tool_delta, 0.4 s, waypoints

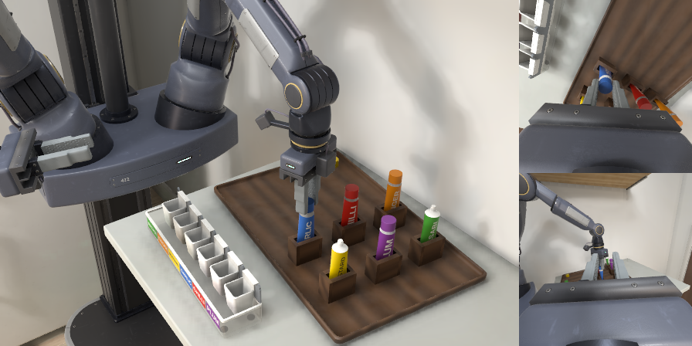R -271 465 778, 98 -15 15, 15 0 -99, 26. L 76 647 882, 0 100 0, 59 0 81, 25. Base. Camera 782, -1 55 83, 100 2 0

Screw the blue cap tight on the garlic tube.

R500500500 L501501501500500608497 B500500500
